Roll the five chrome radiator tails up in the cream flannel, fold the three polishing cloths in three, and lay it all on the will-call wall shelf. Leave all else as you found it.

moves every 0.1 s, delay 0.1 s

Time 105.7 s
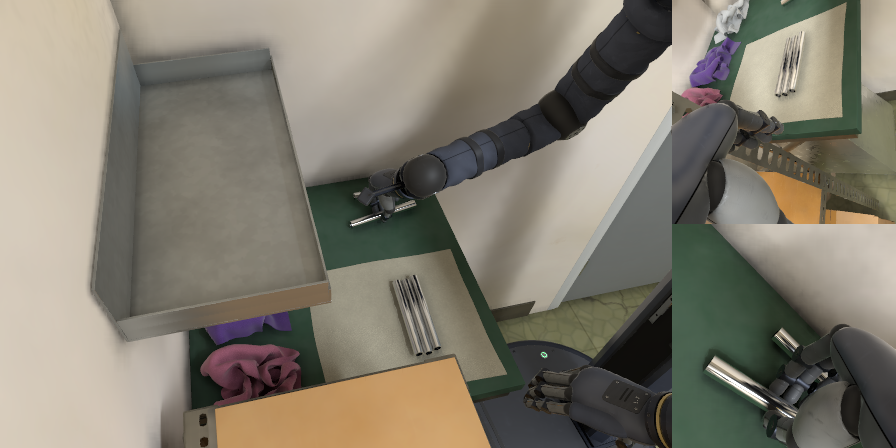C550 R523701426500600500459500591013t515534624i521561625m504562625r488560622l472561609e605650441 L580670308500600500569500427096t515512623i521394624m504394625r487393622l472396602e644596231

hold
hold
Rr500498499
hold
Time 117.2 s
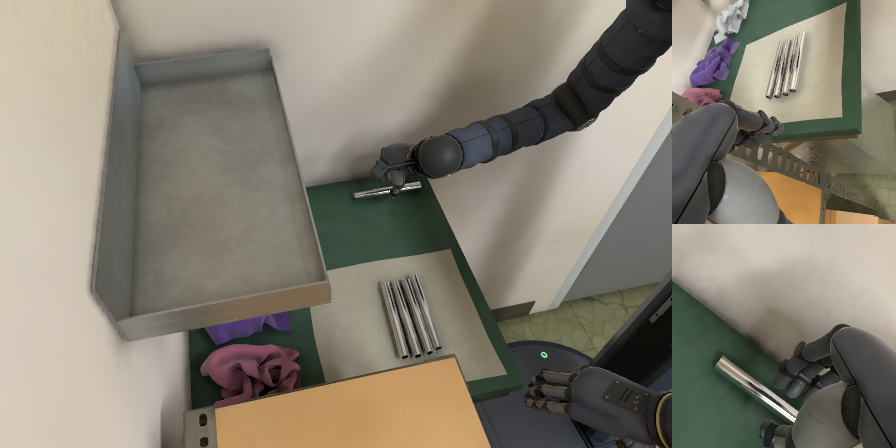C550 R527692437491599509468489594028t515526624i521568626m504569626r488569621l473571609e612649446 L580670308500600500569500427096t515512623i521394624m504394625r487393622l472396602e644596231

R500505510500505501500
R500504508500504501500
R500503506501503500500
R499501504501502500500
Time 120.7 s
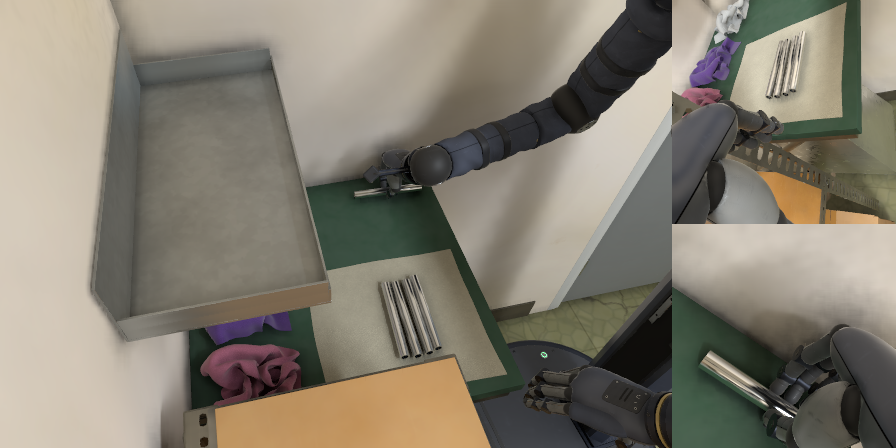C550 R528700443492599511477488597013t516534623i521562625m504562625r487560622l472560609e612649445 L580670308500600500569500427096t515512623i521394624m504394625r487393622l472396602e644596231

R500489496
R501487496t500506498m500498499l500499500
R501487496r500499500
R501487495t499492504i500503502m500500501r500498500l500497500
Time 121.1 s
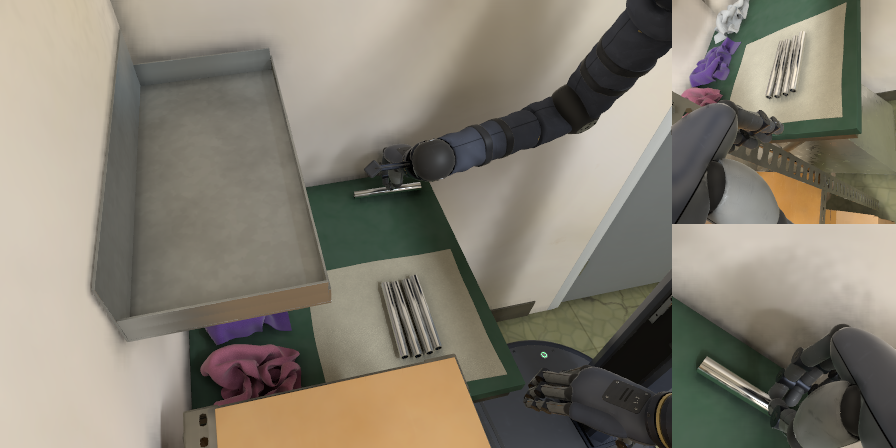C550 R529695441492599511477488597000t516543620i521556623m504559624r487558621l472559609e612649445 L580670308500600500569500427096t515512623i521394624m504394625r487393622l472396602e644596231

R500491496t499494504i500501502m500498502r500496500l500495500
Rt499496503r500496500l500495500
Rt500502501i500497501m500496501r500496500
R500500500t500504500i500496500m500495500r500496500
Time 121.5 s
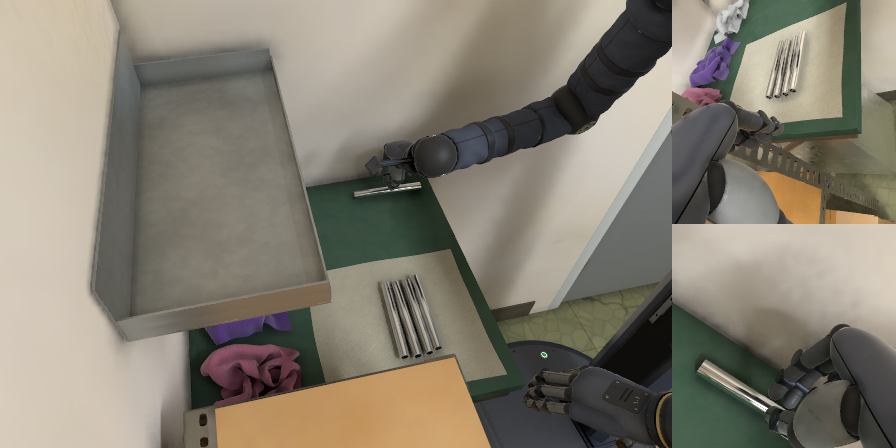C550 R529692440492599511477488597005t515538624i521557625m504557625r487554621l472554609e612649444 L580670308500600500569500427096t515512623i521394624m504394625r487393622l472396602e644596231

Rt500501500i500498500m500499500r500502500l500502500
R500500501t500498500i501500500l500505500
R500501501499500500500t500498500m500501500
R500503502498501499500t500495500i500504500m500504500r500505500l500506500
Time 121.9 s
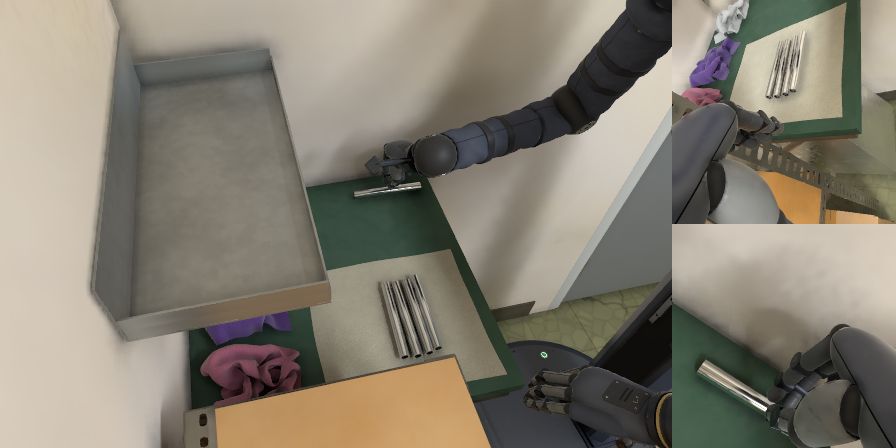C550 R529692440492599510477488597001t515539624i521555626m504555626r487555621l472557609e612649444 L580670308500600500569500427096t515512623i521394624m504394625r487393622l472396602e644596231

R499504504498501499500t500499500i500501500m500501500r500502500l500502500
R499504504497501499500t500493500i500507500m500507500r500507500l500506500
R499505504497501498500t500499500i500501500m500501500r500501500l500501500
R499505505497501498500t500492500i500508500m500508500r500508500l500508500
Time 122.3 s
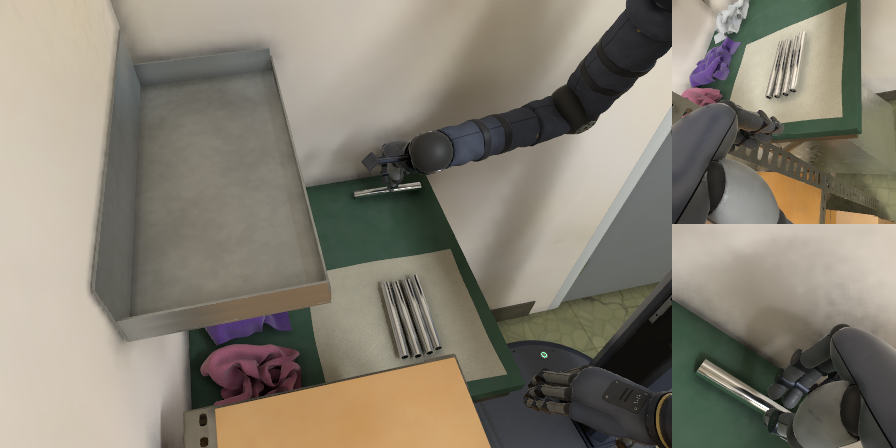C550 R528694441494600506479492597010t515534624i521559626m504560625r487560621l472562609e612649445 L580670308500600500569500427096t515512623i521394624m504394625r487393622l472396602e644596231

R499505505496500499500t500499500i500501500m500501500r500501500l501501500
R499505504497500499500t500492500i500508500m500508500r500508500l501508500
R500506503498501499500
R499507502l500505500
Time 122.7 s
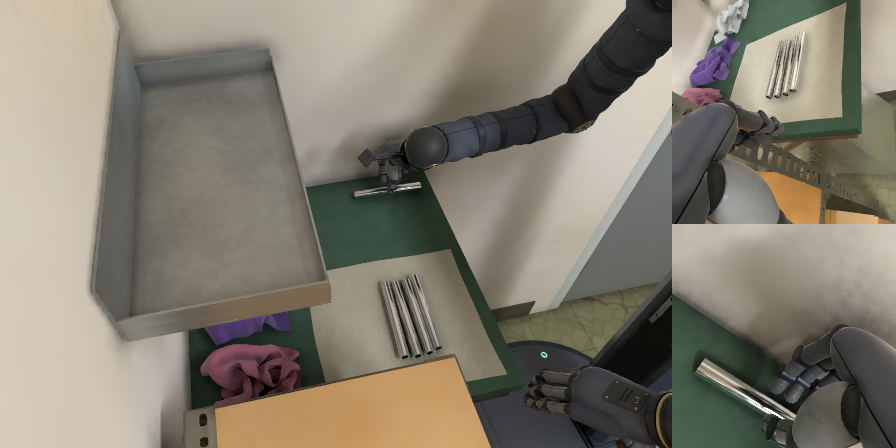C550 R528696443496600502479497598021t515529624i521565626m504565626r487566621l473568609e612649445 L580670308500600500569500427096t515512623i521394624m504394625r487393622l472396602e644596231

R500508500
R500508500
R500507500
R500505500
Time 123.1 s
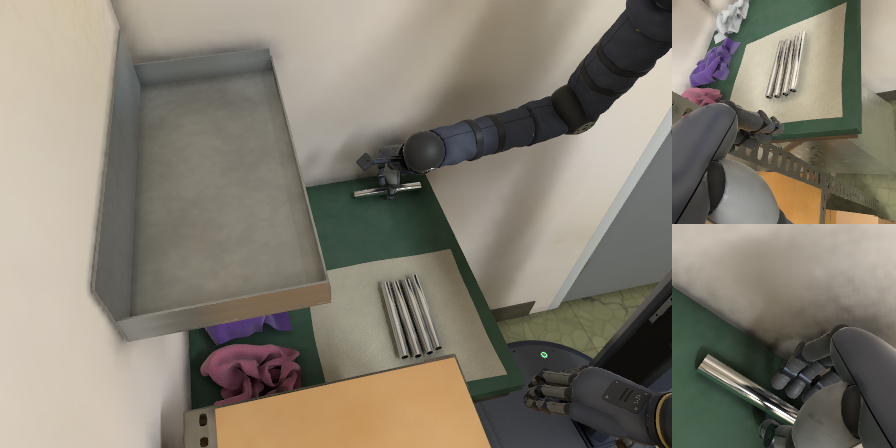C550 R528700443496600501480498598028t515525624i521568626m504569626r487569621l473571609e612649444 L580670308500600500569500427096t515512623i521394624m504394625r487393622l472396602e644596231

R500504500
hold
hold
R500500500t500502500i500497500m500498500r500499500l500499500
Rt500503499r500496500l500496500
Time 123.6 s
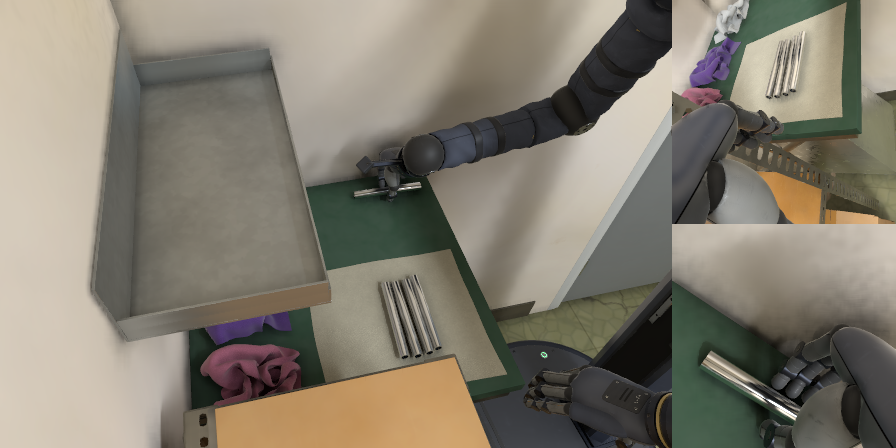C550 R528701443496600501480498598028t515525624i521568626m504569626r487569621l473571609e612649444 L580670308500600500569500427096t515512623i521394624m504394625r487393622l472396602e644596231

Rt500501500i500498500r500499500l500499500
Rt500503499i500498499r500497500l500497500
Rt500499501i500499500m500499500r500500501l500499500
Rt500501500i500498500r500498500l500498500
Rt501506499i500496499m500497499
Rt500501500i500499500m500499500
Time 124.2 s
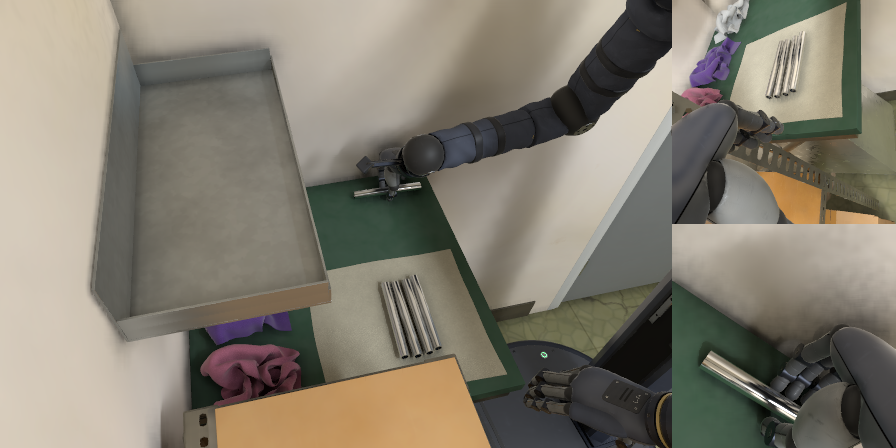C550 R528702443496600501480498598023t515527624i521565626m504566626r487566622l472567609e612649444 L580670308500600500569500427096t515512623i521394624m504394625r487393622l472396602e644596231

Rt500504499i500497499m500498499r500494500l500494500
Rt500507498i500496499m500498499
Rt501512497i499493498m500497499l500496500
hold
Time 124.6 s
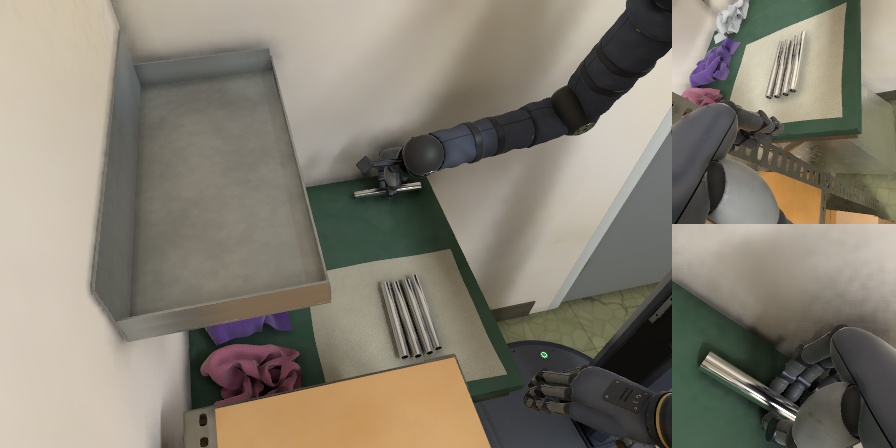C550 R528701443496600501480498598016t515532623i521562625m504564625r487562622l472562609e612649444 L580670308500600500569500427096t515512623i521394624m504394625r487393622l472396602e644596231

Ri499494498m500498499r501497499l500499500
Rt501509497i500493498m500497499r501496499
hold
Rt501510497m500498500r500497499l500499500
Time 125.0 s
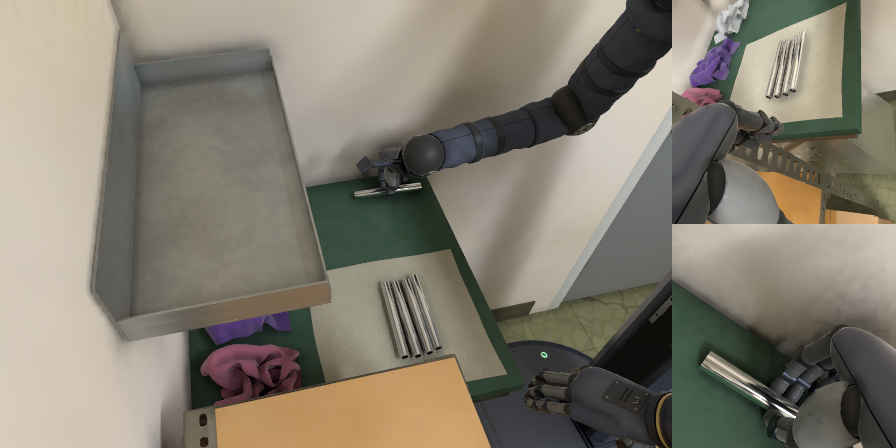C550 R528702443496600501480498598013t515534623i521562625m504562624r488561622l472561609e612649444 L580670308500600500569500427096t515512623i521394624m504394625r487393622l472396602e644596231

hold
Rr500497499
Ri500493498
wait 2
R500498499
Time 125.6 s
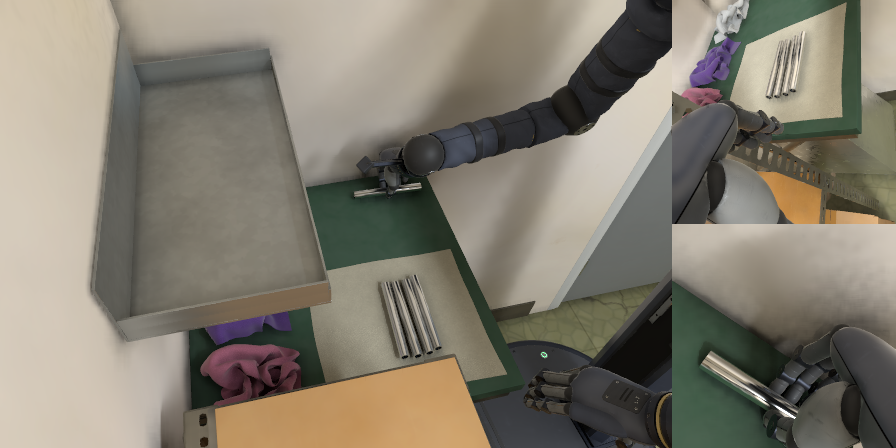C550 R528702443496600501480498598013t516534623i521561625m504562625r487561622l472560609e612649444 L580670308500600500569500427096t515512623i521394624m504394625r487393622l472396602e644596231

R500495499
R500493499
R500491499
R501489498
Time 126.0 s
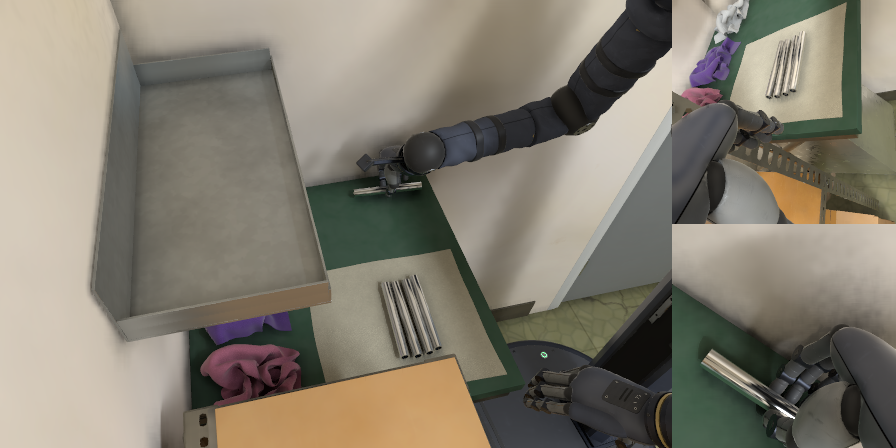C550 R528699443496600501480498598013t516534623i521562625m504562624r487560622l472560609e612649444 L580670308500600500569500427096t515512623i521394624m504394625r487393622l472396602e644596231

R501489497499499500500
R500489497
R500488497500499500500
R501488495500498500500e498498504
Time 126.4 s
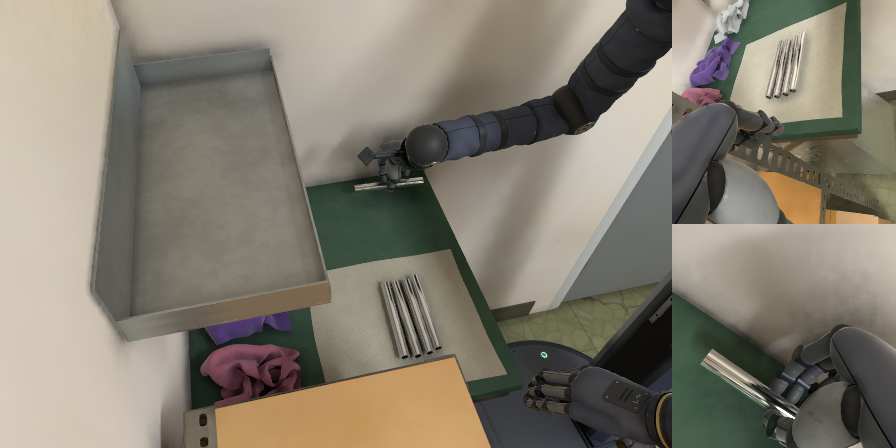C550 R528695441496600500479499598013t516534623i521562625m504562624r487560622l472560609e612649444 L580670308500600500569500427096t515512623i521394624m504394625r487393622l472396602e644596231

R501490493500496500500
R501493490500494500500
R502496488500493500500t499511497m500498499l500499500
R502497486500492500500
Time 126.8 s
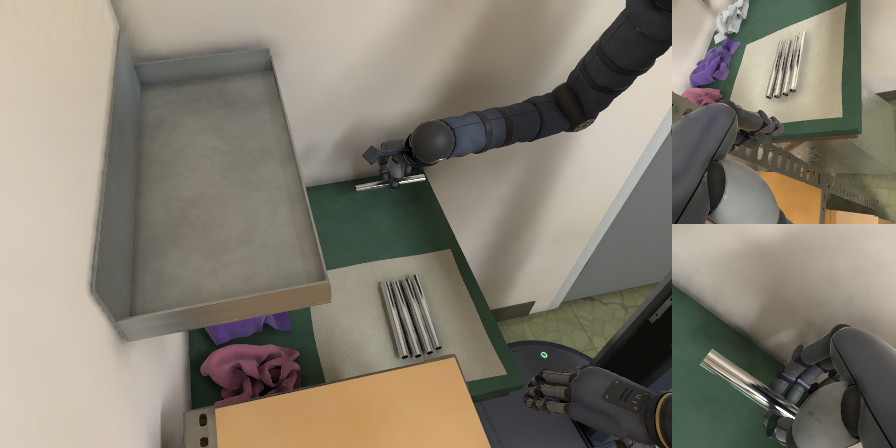C550 R528691438496600500472499596013t516534623i521562625m504562624r487560622l472560609e612649446 L580670308500600500569500427096t515512623i521394624m504394625r487393622l472396602e644596231

R502498485500491500500
R501498484499490500500
R502498484499489500500
R502497484500489500500
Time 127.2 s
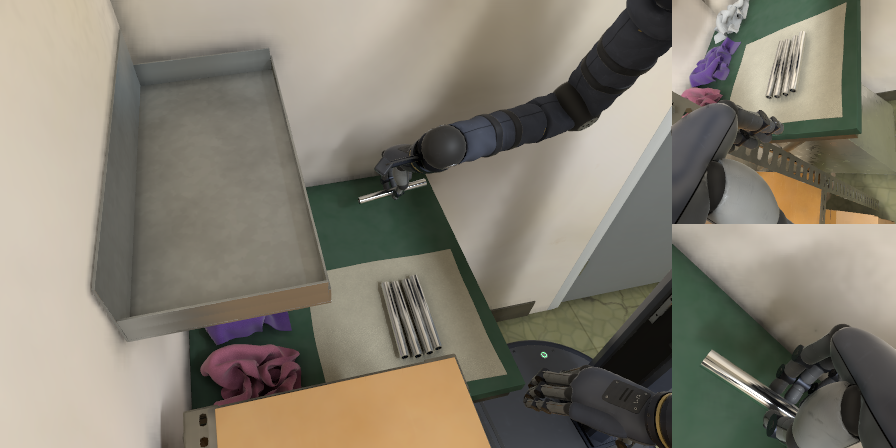C550 R529690430496600499456499590013t516534624i521562625m504562624r487560622l472559609e613649447 L580670308500600500569500427096t515512623i521394624m504394625r487393622l472396602e644596231

R502497484500489500500
R502498484500489500500
R502498483499490500500e499498505
R502498483499490500500
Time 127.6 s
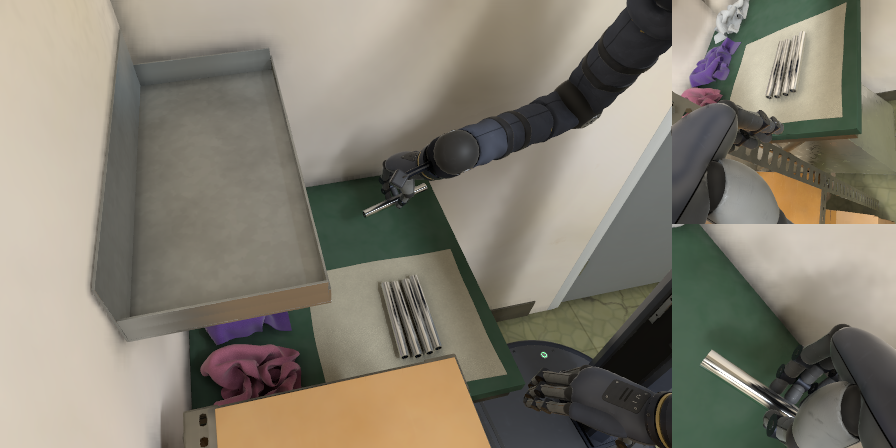C550 R530689424496600499444499583013t516534624i521562625m504562624r487560622l472559609e614648447 L580670308500600500569500427096t515512623i521394624m504394625r487393622l472396602e644596231

R501497484500489500500
R502497484500489500500
R502497484500490500500
R502498484499490500500
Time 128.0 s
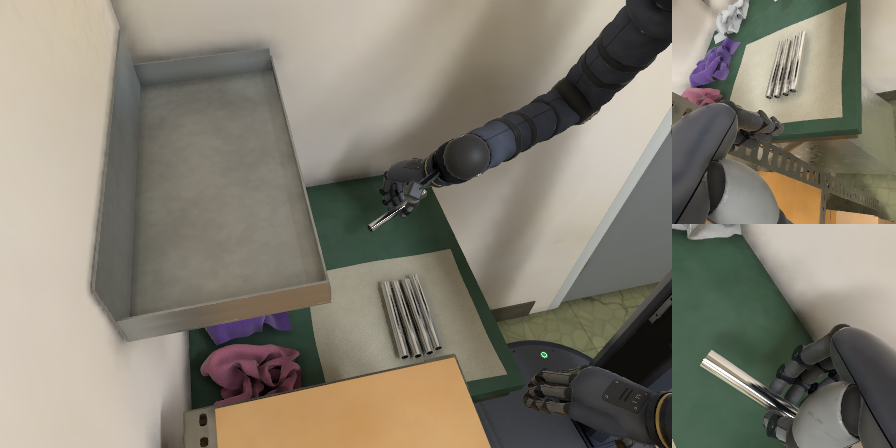C550 R531688416497600498431499572013t516534624i521562625m504562624r487560622l472559609e613648449 L580670308500600500569500427096t515512623i521394624m504394625r487393622l472396602e644596231

R501498484499489500500
R502498484500489500500
R502497484500490500500
R501497484500490500500
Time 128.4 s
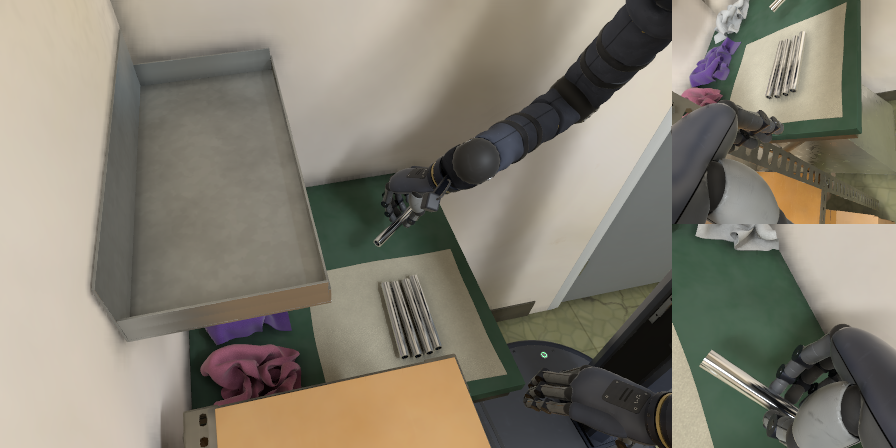C550 R531688409497600497420500560013t516534624i521562625m504562624r487560622l472559609e613647450 L580670308500600500569500427096t515512623i521394624m504394625r487393622l472396602e644596231

R501497483500489500500
R502498483499489500500
R502498484499490500500e494498503
R502498484500490499500
